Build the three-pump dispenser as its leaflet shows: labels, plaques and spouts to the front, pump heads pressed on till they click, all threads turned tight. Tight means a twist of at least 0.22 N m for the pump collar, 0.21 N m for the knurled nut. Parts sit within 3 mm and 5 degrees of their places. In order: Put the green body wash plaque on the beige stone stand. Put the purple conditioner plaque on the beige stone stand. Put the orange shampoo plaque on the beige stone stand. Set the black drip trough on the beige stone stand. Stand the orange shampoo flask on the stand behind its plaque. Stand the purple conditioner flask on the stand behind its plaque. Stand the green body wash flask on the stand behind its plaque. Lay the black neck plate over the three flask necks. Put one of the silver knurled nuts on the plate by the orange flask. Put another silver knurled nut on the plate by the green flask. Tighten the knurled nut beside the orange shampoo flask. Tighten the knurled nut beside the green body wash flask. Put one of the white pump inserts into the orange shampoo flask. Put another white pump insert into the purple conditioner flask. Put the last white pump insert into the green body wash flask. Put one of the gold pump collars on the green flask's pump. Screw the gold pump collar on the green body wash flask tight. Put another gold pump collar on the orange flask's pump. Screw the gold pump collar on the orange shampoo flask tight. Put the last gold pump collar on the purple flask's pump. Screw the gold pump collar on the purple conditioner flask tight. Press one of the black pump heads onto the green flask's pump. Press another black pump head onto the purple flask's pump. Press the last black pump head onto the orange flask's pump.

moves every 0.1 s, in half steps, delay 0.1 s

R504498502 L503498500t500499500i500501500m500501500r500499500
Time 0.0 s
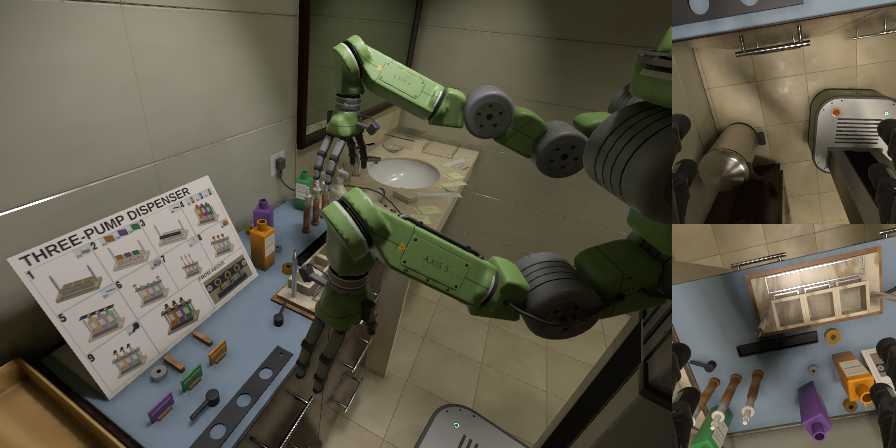C531 R510581452500600500438500422126t518426647i518574647m482574647r482426647e584535435 L511619346500600500562500578126t518574647i518426647m482426647r482574647e586578342

R518500514500506500500t500506500i500494500m500494500r500506500 Lt500494500i500506500m500506500r500494500
R541502533500516500500t500512500i500489500m500489500r500511500 Lt500488500i500512500m500512500r500488500
R563504554500524500500t500511500i500489500m500489500r500511500 Lt500489500i500512500m500512500r500488500
R578506567500528500500t500509499i500489499m500489499r500510499 Lt500491500i500511500m500511500r500489500
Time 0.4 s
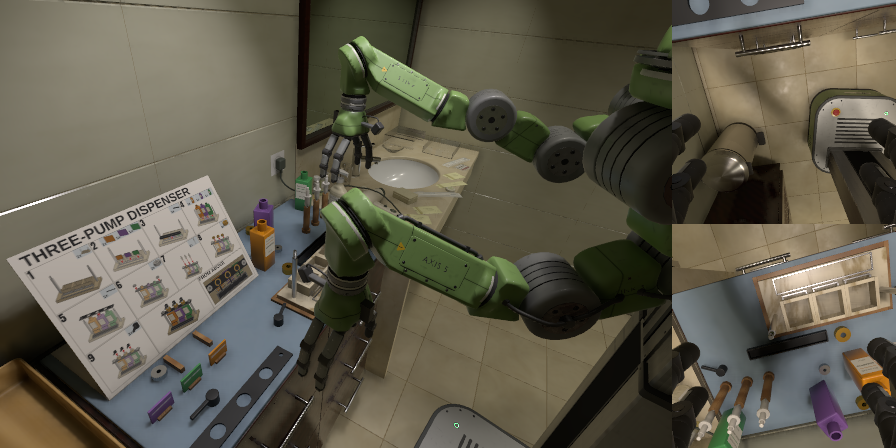C531 R514581455500600500434500425119t518433647i518567647m482567647r482433647e587537437 L511619346500600500562500578119t518567647i518433647m482433647r482567647e585578342

R583506573500532500500t500506500i500489500m500489500r500511500 Lt500494500i500511500m500511500r500489500
R583506573500534500500t500505500i500489500m500489500r500511500 Lt500495500i500511500m500511500r500489500
R582508572499532499500t500505500i500488500m500488500r500512500 Lt500495500i500511500m500511500r500489500
R583508573499532499500t500507500i500489500m500489500r500511500 Lt500493500i500511500m500511500r500489500
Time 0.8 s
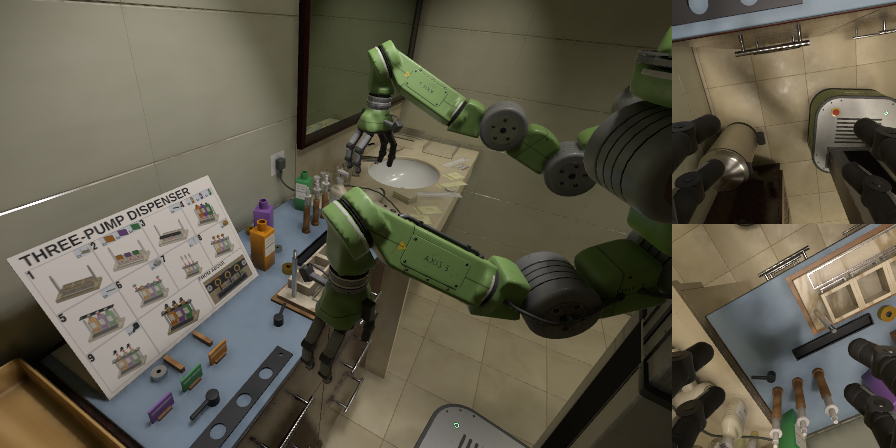C531 R532583473499600500417499445092t518443647i518552647m482552647r482448647e599543443 L512618346500600500562500578091t518556647i518449647m482449647r482551647e585578342

R581508575500534497500t500508500i500489500m500489500r500511500 Lt500492500i500511500m500511500r500489500
R583508573500534497500t500509500i500488500m500488500r500512500e543506526 Lt500491500i500512500m500512500r500488500
R583506573501532499500t500509500i500488500m500488500r500512500e543506526 Lt500491500i500512500m500512500r500488500
R583506573500532500500t500509500i500488500m500488500r500512500e540508526 Lt500491500i500512500m500512500r500488500
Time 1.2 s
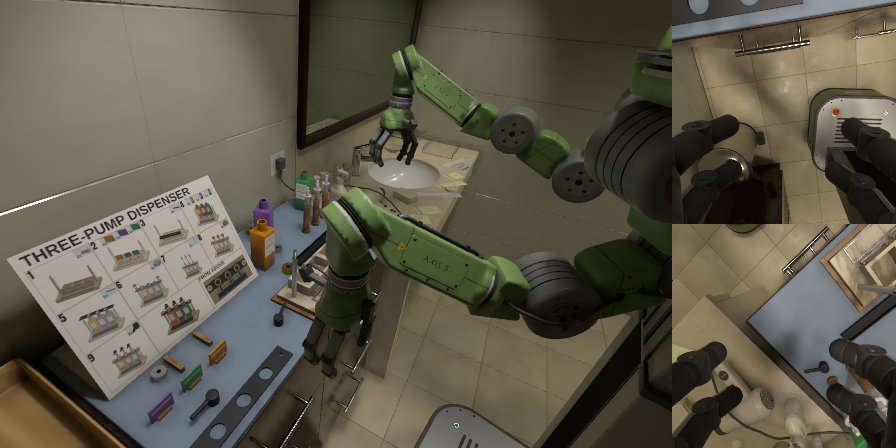C531 R549584489500600500406500467068t518454647i518538647m482538647r482462647e610547448 L511619346500600500562500578068t518546647i518462647m482462647r482538647e585578342

R582508572499532499500t500508500i500488500m500488500r500512500e537508529 Lt500492500i500512500m500512500r500488500
R582506572500532497500t500511500i500488500m500488500r500512500e536504527 Lt500489500i500513500m500513500r500487500
R580506573501532499500t500512500i500487500m500487500r500513500e534506528 Lt500488500i500512500m500512500r500488500
R580506573501532499500t500512500i500487500m500487500r500513500e534506528 Lt500488500i500506500m500506500r500494500
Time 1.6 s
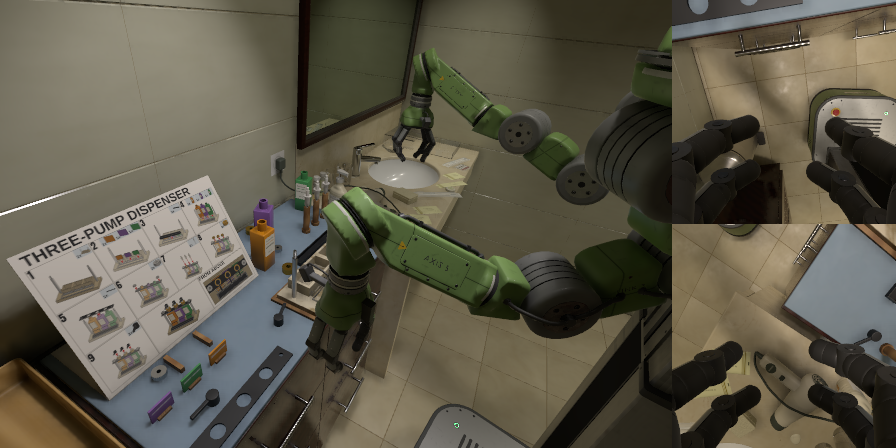C531 R567586505500600500400500491042t518466647i518524647m482524647r482476647e619548454 L512618346500600500562500578041t518534647i518477647m482477647r482523647e585578342

R575508564500530500500t500512500i500494500m500494500r500506500 Lt500487500i500505500m500505500r500495500
R564506555500526500500t500513500i500495500m500495500r500505500 Lt500498499i500504499m500504499r500496499
R544504536501518499500 Lt500487495i500521492m500521492r500479492
R518498514t500511496i500481492m500481492r500520492 Lt500496500i500501500m500501500r500499500
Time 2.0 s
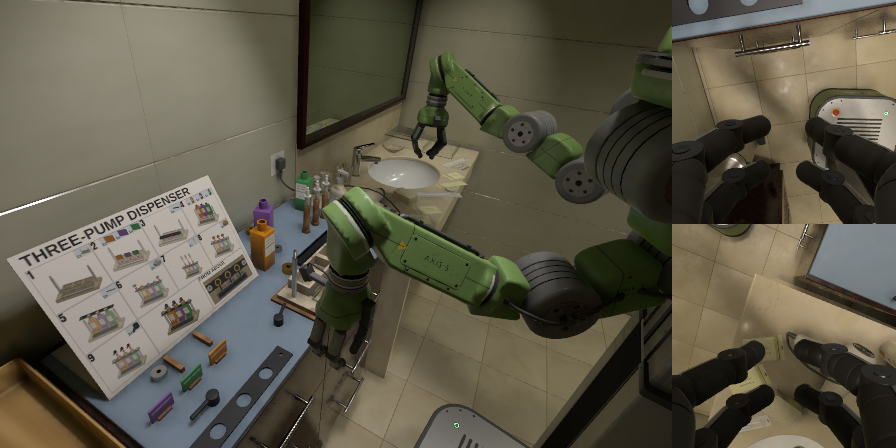C531 R581588519499600500401499512017t518482647i518515647m482515647r482485647e625550460 L512618346500600500562500578023t518523646i518484646m482484646r482516646e585578342

R503498500t500502500i500499500m500499500r500501500 Lt500492498i500509496m500509496r500491496
R500498497500500500500t500507497i500491496m500491496r500509496 Lt500484494i500518490m500519490r500481490
Rt500499502i500508503m500506502r500494502 Lt500501501i500493502m500493502r500507502
hold
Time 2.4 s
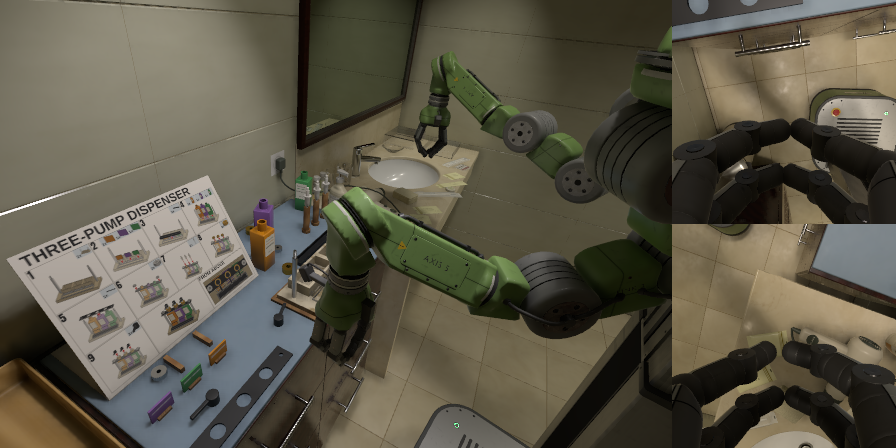C531 R582588520500600500401500513003t518488645i518507645m482508645r482492645e626550461 L512618346500600500562500578000t518511643i518497641m482494643r482506643e585578342

hold
R503498497r500497501 L504498499i500493502
hold
hold
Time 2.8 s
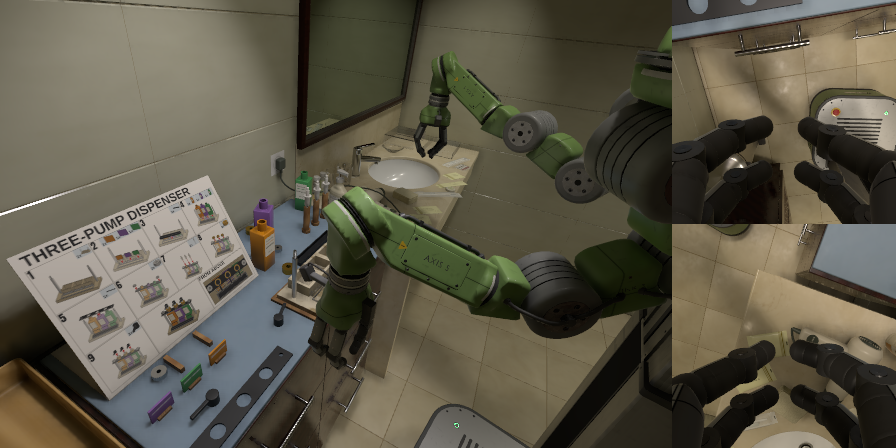C531 R582588520500600500401500513009t518487647i518512646m482512646r482488646e626550461 L512618346500600500562500578017t518517646i518484646m482484646r482516646e585578342

R503498497
hold
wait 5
B503499504
B510498515
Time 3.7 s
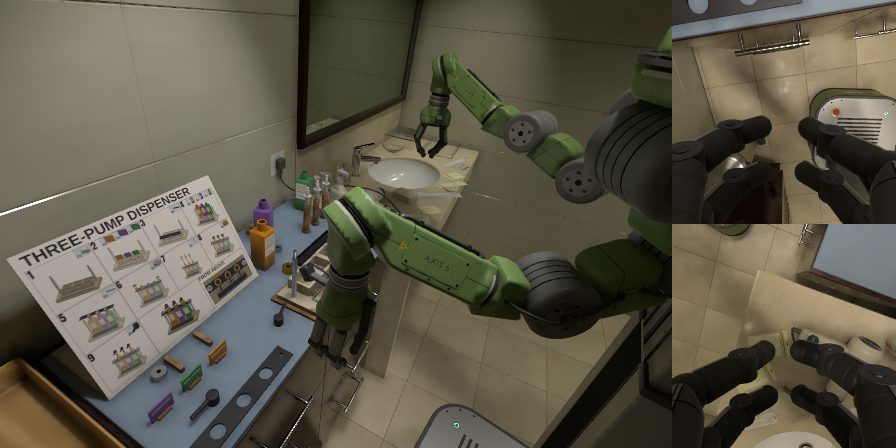C531 R583588519500600500401500513010t518487647i518512646m482512646r482487646e626550461 L512618346500600500562500578018t518517646i518483646m482484646r482516646e586578342

B521496530
B531495545
B540494557
B546493565
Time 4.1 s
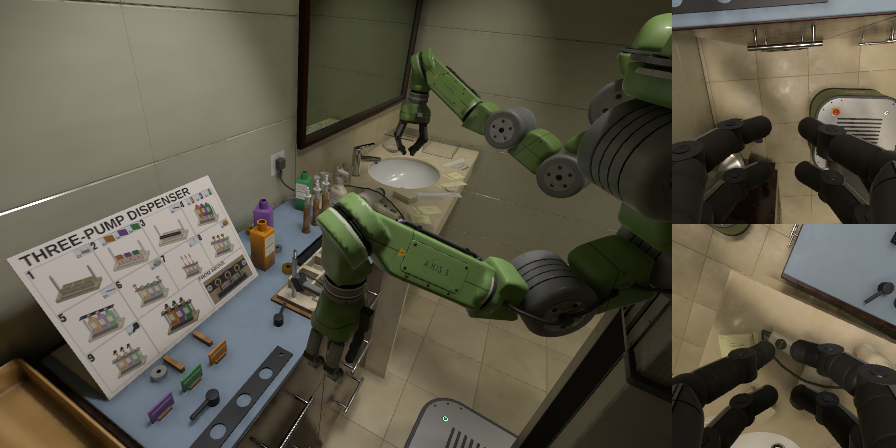C531 R566587519499600500400499505010t518487647i518512646m482512646r482487646e613550465 L510618341500600500556500583018t518517646i518483646m482484646r482516646e582578344

B549492569
B549493570
B546494567
B541494560
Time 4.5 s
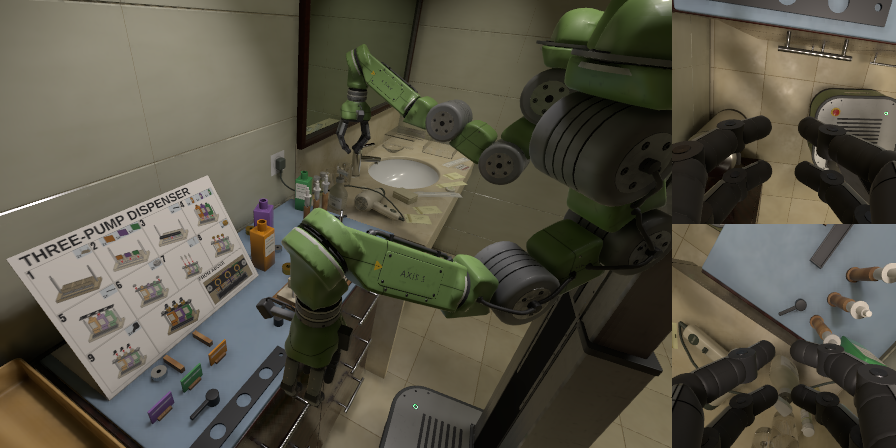C531 R514588516500600499402500482010t518487647i518512646m482512646r482487646e579550472 L501618329500600500535500594018t518517646i518483646m482484646r482516646e574578347

R506494492 B534494549
B524496536
B513498520
hold
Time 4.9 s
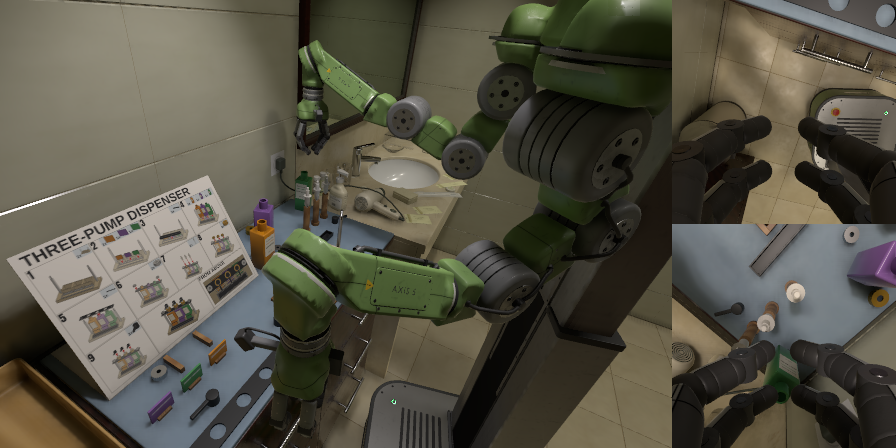C531 R486588506500600500405500469010t518487647i518512646m482512646r482487646e553550472 L498619319500600500522500598018t518517646i518483646m482484646r482516646e567578348

hold
hold
hold
hold
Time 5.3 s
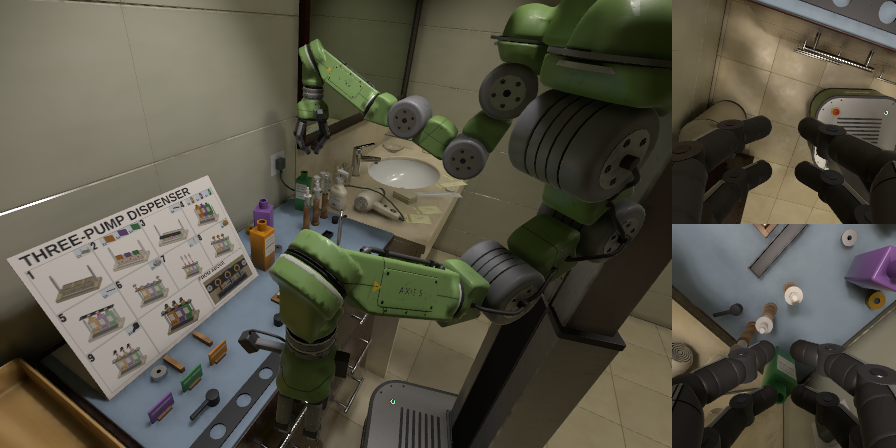C531 R488587505500600500405500469010t518487647i518512646m482512646r482487646e552550472 L500618319500600500522500598018t518517646i518483646m482484646r482516646e567578347

hold
hold
hold
hold
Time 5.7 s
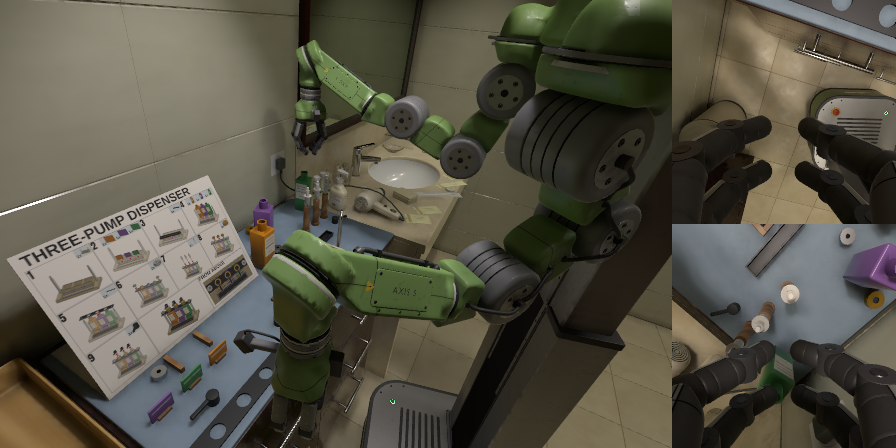C531 R486588506500600500405500469010t518487647i518512646m482512646r482487646e551550472 L498619319500600500522500598018t518517646i518483646m482484646r482516646e567578347

hold
L472498487500522500500
L437500476500548500500
L409500475500564500500
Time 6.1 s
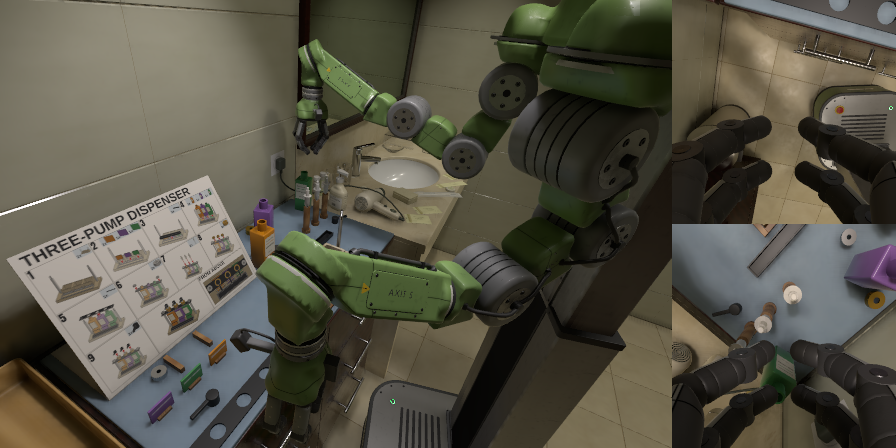C531 R487587506500600500405500469010t518487647i518512646m482512646r482487646e551550472 L495618317500600500533500594018t518517646i518483646m482484646r482516646e564578346

L397504485500574500500e409490469
L400506515500578503500e420486486
L410508547500578503500
L422508571500578503500
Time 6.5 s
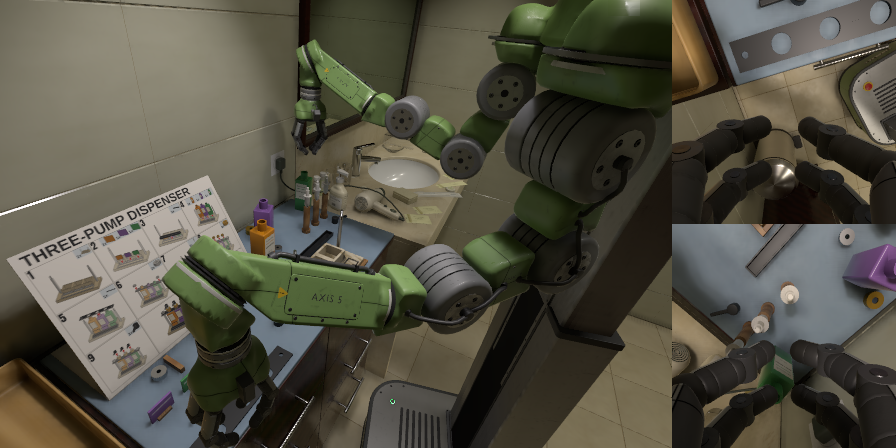C531 R486588505500600500405500469010t518487647i518512646m482512646r482487646e551550472 L473620317501600500577499564018t518517646i518483646m482484646r482516646e546576341

L428508584500580503500
L432512589500580503500
L429514589501578504500
L431518587503578503500
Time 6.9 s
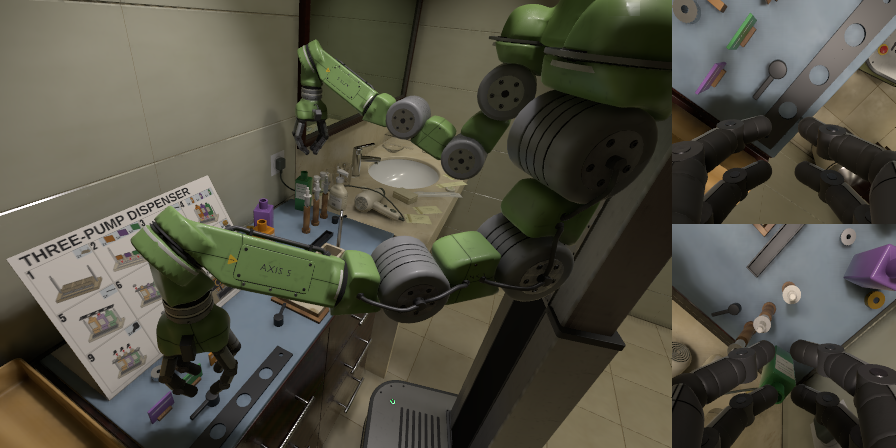C531 R487588506500600500405500469010t518487647i518512646m482512646r482487646e552550472 L457623334501600499599499510018t518517646i518483646m482484646r482516646e533576344

R501498499 L435526581501576501500
L452540560500564503500
L473550538500550503500
L491534517501528501500
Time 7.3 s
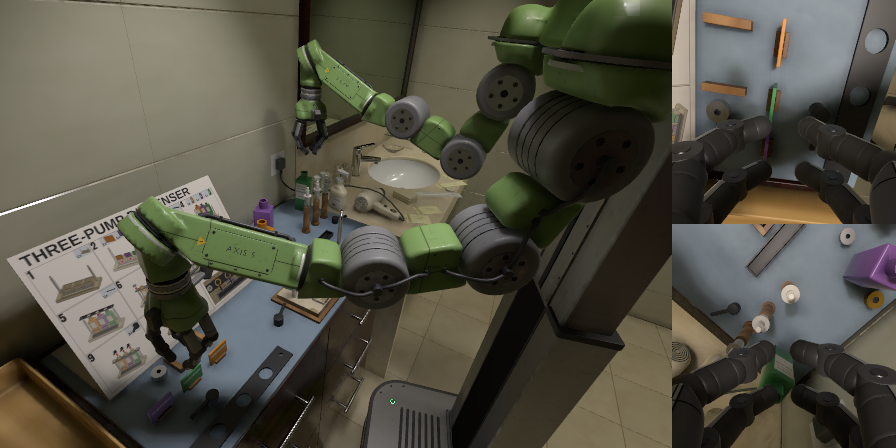C531 R486588506500600500405500469010t518487647i518512646m482512646r482487646e552550472 L444630349501600499592499460018t518517646i518483646m482484646r482516646e521576350

L500510506
hold
hold
L500520500
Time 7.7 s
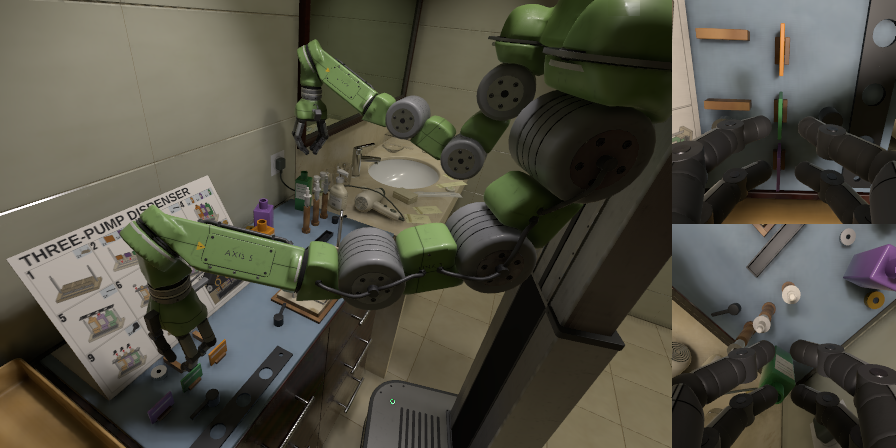C531 R487587506500600500405500469010t518487647i518512646m482512646r482487646e552550472 L444633350500600500588500453018t518517646i518483646m482484646r482516646e520578351

L499542501500502503500
L500550503
L500548503
L501544501
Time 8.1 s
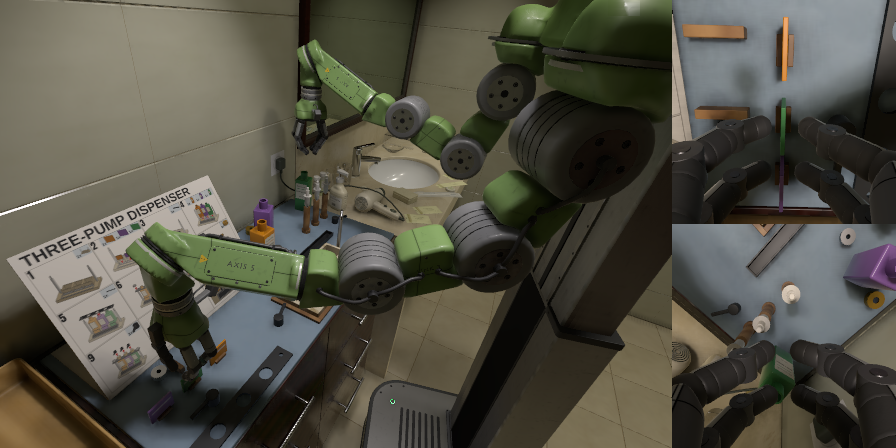C531 R486588506500600500405500469010t518487647i518512646m482512646r482487646e552550472 L443642351499600500588500452018t518517646i518483646m482484646r482516646e521580351

L503538500
L501520499
L501506499
hold
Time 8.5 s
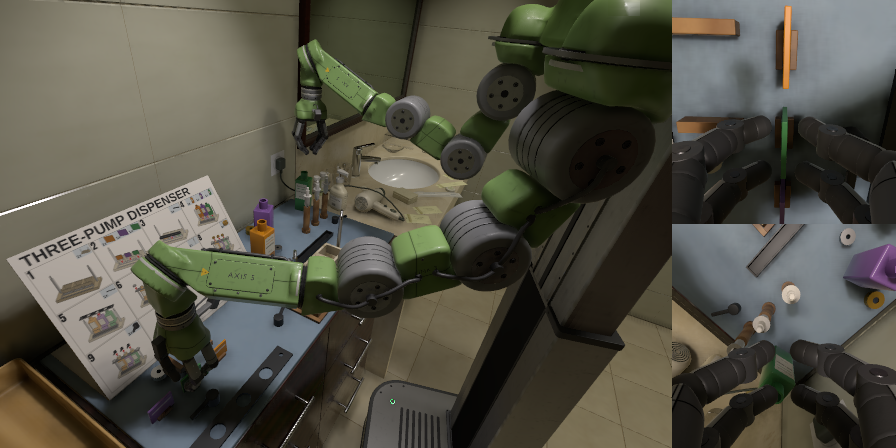C531 R486587506500600500405500469010t518487647i518512646m482512646r482487646e552550472 L443648351499600500588501452018t518517646i518483646m482484646r482516646e521582351

hold
L504494502
L504492502
hold
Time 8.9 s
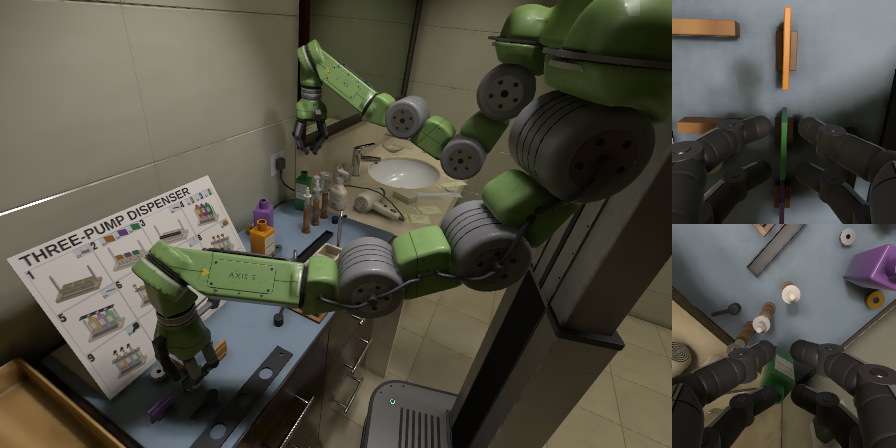C531 R486588506500600500405500469010t518487647i518512646m482512646r482487646e552550472 L443648351499600500588501452018t518517646i518483646m482484646r482516646e521582351

L503496500
hold
hold
R515512519500508500500 Lt500498500i500502500m500502500r500498500
R529528541500518500500e512516516 Lt500496500i500504500m500504500r500496500
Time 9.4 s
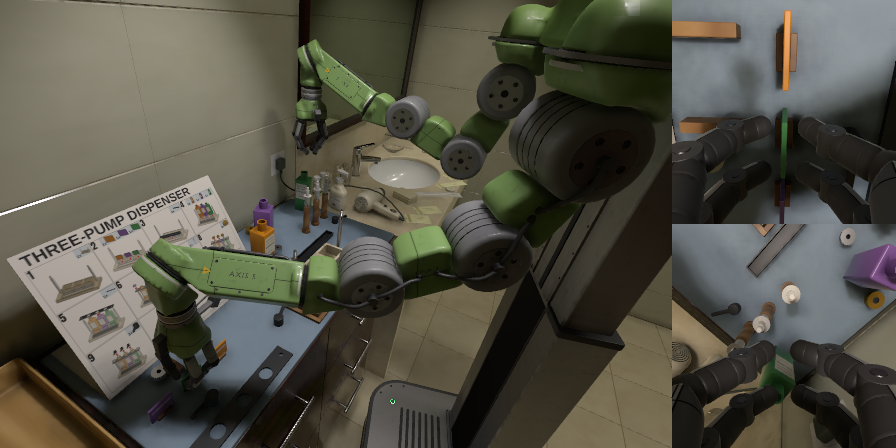C531 R486588506500600500405500469010t518487647i518512646m482512646r482487646e552550472 L443648351499600500588501452018t518517646i518483646m482484646r482516646e521582351

R543542559500526500500 Lt500496500i500505500m500504500r500496500
R548546567500530500500 Lt500496500i500505500m500505500r500495500
R542542561500528500500 Lt500496500i500505500m500505500r500495500
R533532548501522501500 Lt500496500i500505500m500505500r500495500
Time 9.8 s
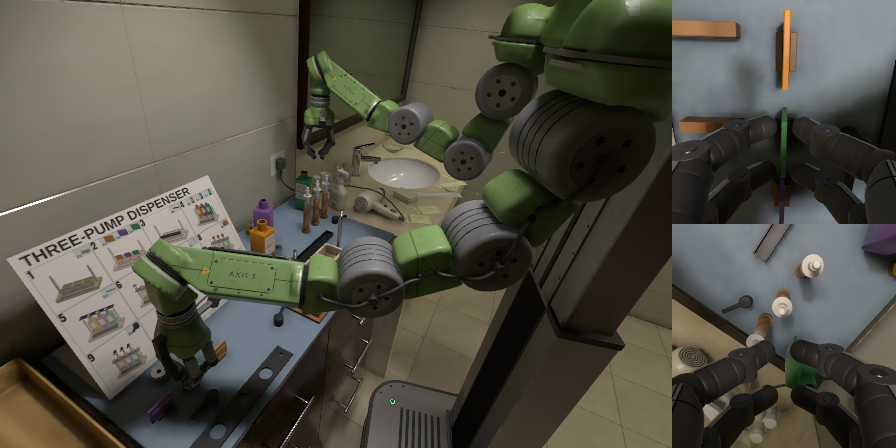C531 R494596517500600499401500486010t518487647i518512646m482512646r482487646e555556476 L443648351499600500588501452009t518513646i518488646m482488646r482512646e521582351

R520518528501514501500 Lt500496500i500505500m500505500r500495500
Lt500496500i500505500m500505500r500495500
R501498499501500499500 Lt500498499i500504498m500504498r500496498
Lt500492496i500513493m500513493r500487493
